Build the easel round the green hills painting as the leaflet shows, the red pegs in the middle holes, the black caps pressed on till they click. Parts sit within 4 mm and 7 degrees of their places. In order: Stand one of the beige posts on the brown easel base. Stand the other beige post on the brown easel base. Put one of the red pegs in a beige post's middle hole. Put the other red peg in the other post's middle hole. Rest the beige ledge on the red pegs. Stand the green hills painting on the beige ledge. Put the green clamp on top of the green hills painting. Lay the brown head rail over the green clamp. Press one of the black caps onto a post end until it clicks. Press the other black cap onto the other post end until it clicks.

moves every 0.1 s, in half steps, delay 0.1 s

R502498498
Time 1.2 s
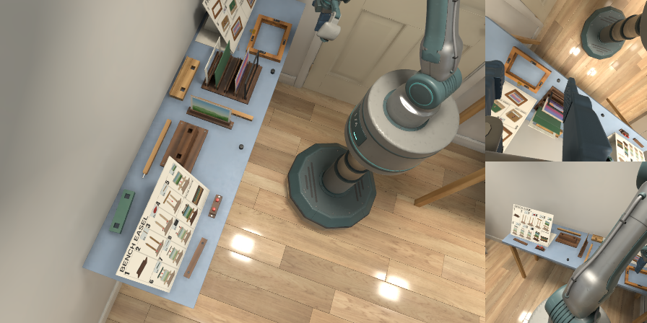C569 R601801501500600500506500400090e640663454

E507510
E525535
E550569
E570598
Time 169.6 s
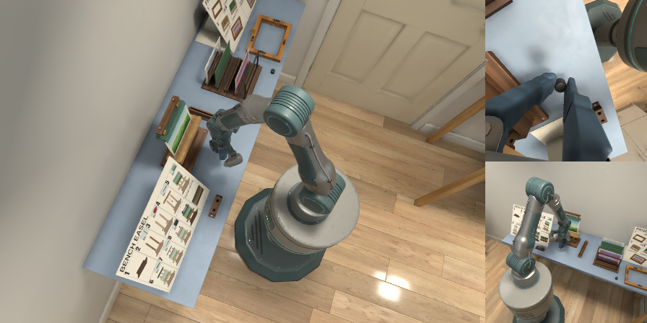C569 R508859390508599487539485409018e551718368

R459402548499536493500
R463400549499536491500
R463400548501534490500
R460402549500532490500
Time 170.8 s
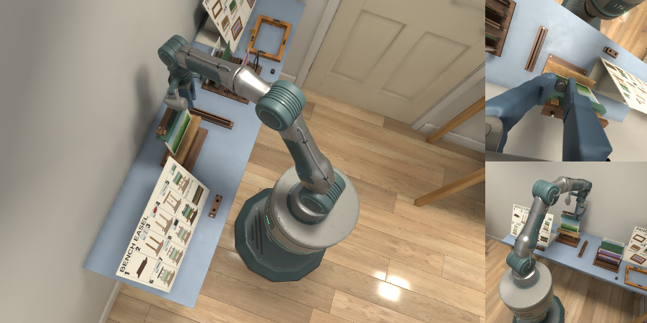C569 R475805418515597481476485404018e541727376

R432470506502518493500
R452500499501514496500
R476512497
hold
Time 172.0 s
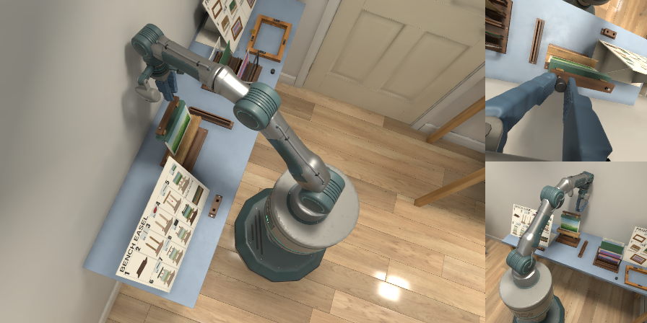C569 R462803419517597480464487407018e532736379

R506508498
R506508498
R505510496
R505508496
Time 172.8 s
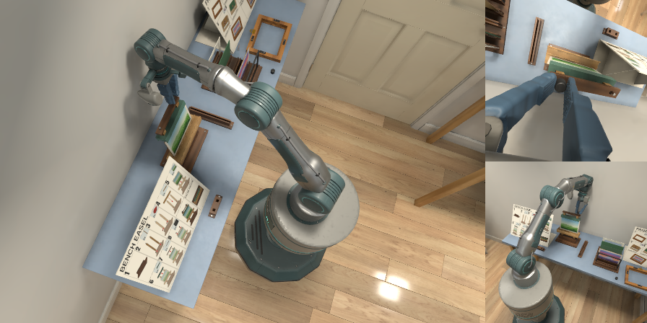C569 R464807418517597481464488407018e532735379

R506508498
R504506499
R504506499
R505508496
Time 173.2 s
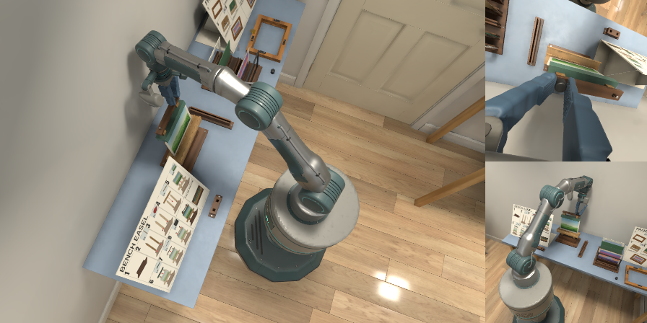C569 R464809418517597481464488407018e533735379

R505510496
R505512496
hold
R501498497
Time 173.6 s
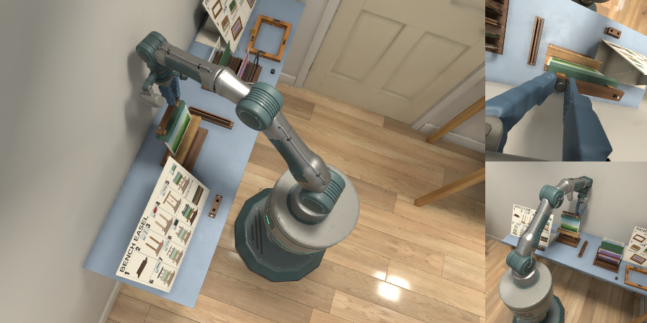C569 R464809418516597481464488407018e533735379

hold
hold
hold
hold
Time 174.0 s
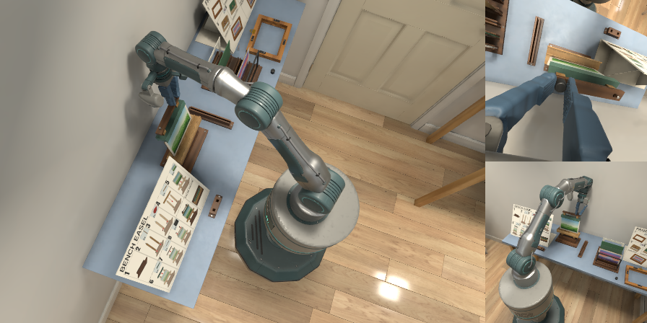C569 R464809418517597481464488407018e533735379

hold
hold
R503498497500500500513
hold
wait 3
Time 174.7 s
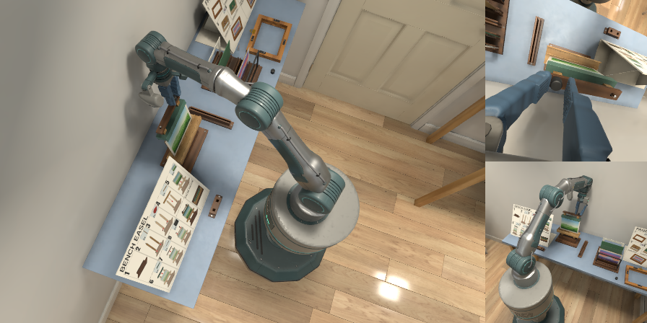C569 R464809418517597481464488407032e533735379

R502496495
R502492493
R499480496
R498468505
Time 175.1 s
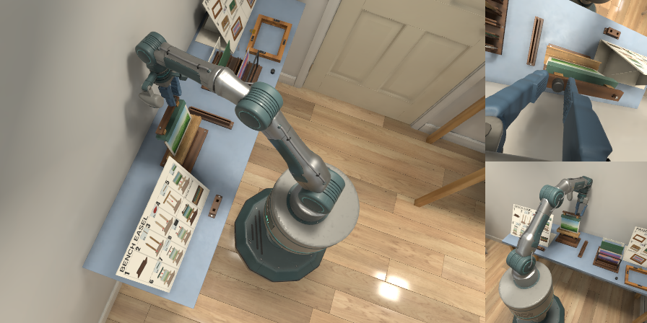C569 R464809418517597481464488407032e533735379

R507458514500502500500
R525460523500502500503
R554476534499502504500
R581498541499502504500
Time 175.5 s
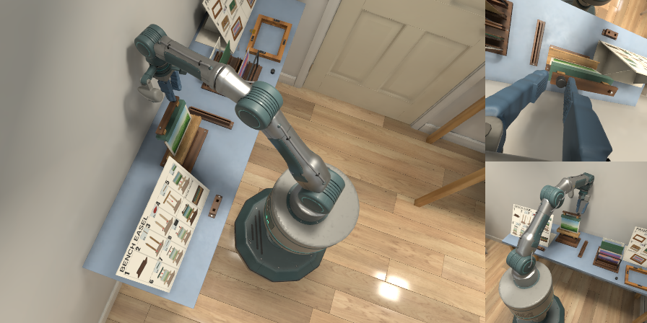C569 R465802421517597481463488408032e534735380

R599514545499502504500
R599526545501502504500
R599532542501502504500
R598536540
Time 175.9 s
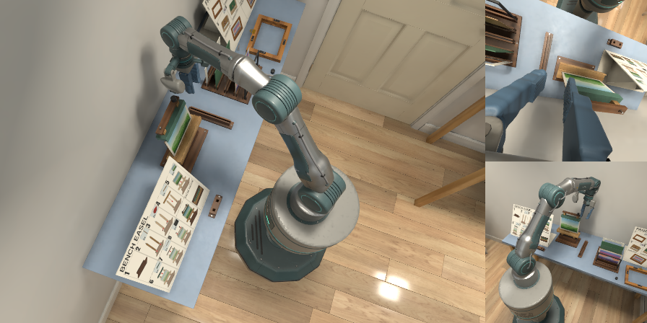C569 R482805430513597480463486408035e545727381

R597538541503502501500
R595540543503502501500
R594538545
R594540549
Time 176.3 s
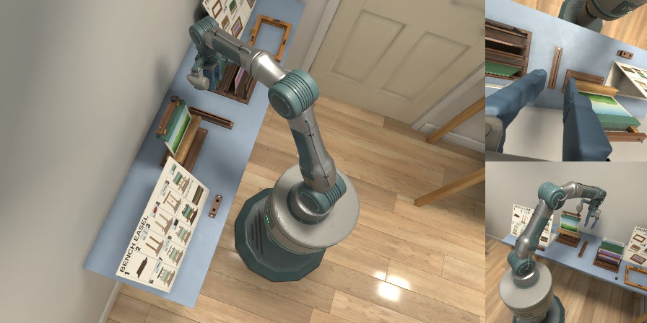C569 R501813438511597480462486409035e555722383

R591540552502500499500
R588540556
R586540556
R587542558
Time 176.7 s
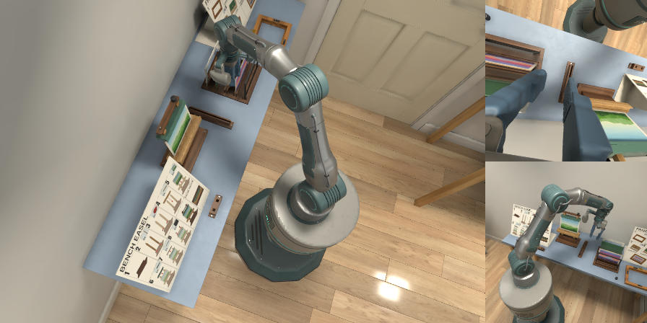C569 R520822449510598480462486409035e562722388

R587542558502500499500
R585542559
R585544559503502501500
R584544560
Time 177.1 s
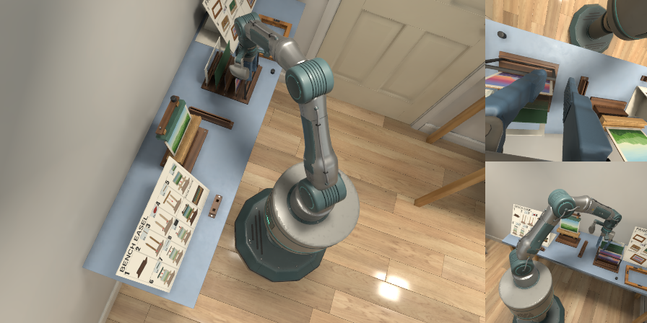C569 R537831461510598481461486409035e567726396

R584546559
R580548560503500501500
R577552562503502503500
R572554562504504505500
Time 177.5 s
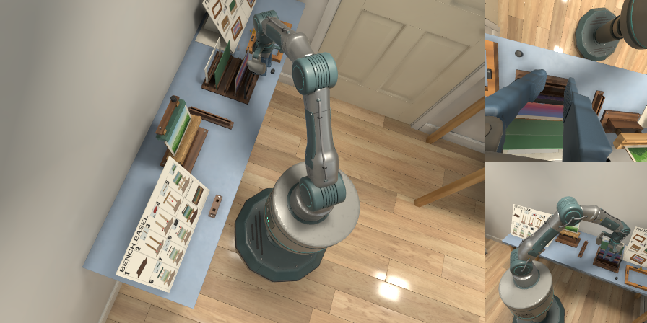C569 R553841473509598481461486409035e573732406

R565558564507504508500
R558564567508506510500
R542570567509508511500
R526574563510510513500
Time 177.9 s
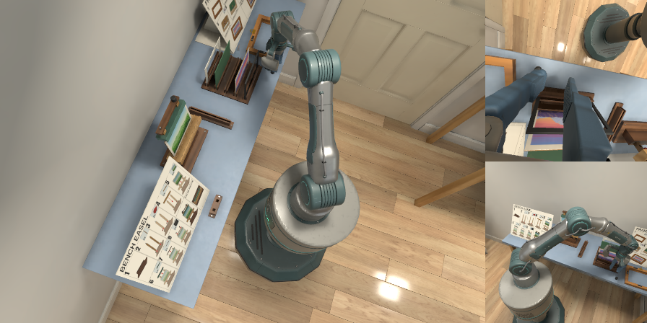C569 R566853487503599484459486410035e580741416

R509568544509508511500
R503556525506506508500
R496532511
hold
